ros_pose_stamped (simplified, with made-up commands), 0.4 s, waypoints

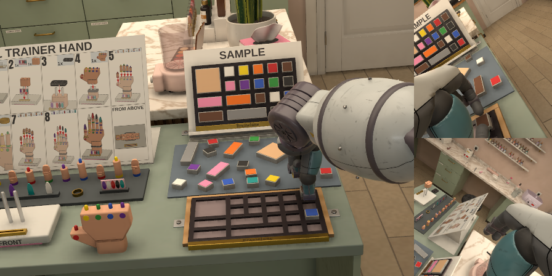R 647 -250 466, 0 0 -100, 100 0 0, 119, tips 21 -14 152, 30 130 154, 6 130 155. L 563 143 -17, -1 0 -100, -1 100 0, 8, tips 24 -37 133, 26 -76 135, 9 -55 83. Camera 718 1156 628, 2 -89 -45, -100 2 -10
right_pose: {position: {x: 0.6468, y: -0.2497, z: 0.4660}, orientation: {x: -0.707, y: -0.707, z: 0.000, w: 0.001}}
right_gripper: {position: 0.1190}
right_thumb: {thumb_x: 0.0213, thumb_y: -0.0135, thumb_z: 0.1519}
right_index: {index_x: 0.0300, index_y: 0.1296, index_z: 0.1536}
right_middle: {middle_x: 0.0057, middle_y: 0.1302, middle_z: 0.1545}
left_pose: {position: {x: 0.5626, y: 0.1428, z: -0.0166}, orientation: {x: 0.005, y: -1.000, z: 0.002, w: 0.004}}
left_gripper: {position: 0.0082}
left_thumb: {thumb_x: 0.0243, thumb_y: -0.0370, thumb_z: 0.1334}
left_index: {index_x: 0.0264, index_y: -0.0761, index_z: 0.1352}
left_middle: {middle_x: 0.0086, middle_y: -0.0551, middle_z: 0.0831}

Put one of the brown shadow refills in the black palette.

right_pose: {position: {x: 0.6471, y: -0.2498, z: 0.4666}, orientation: {x: -0.707, y: -0.707, z: 0.000, w: -0.001}}
left_pose: {position: {x: 0.5627, y: 0.1448, z: -0.0206}, orientation: {x: 0.004, y: -1.000, z: 0.002, w: 0.004}}
left_gripper: {position: 0.0000}
left_thumb: {thumb_x: 0.0240, thumb_y: -0.0406, thumb_z: 0.1321}
left_index: {index_x: 0.0266, index_y: -0.0730, index_z: 0.1339}
left_middle: {middle_x: 0.0086, middle_y: -0.0551, middle_z: 0.0830}
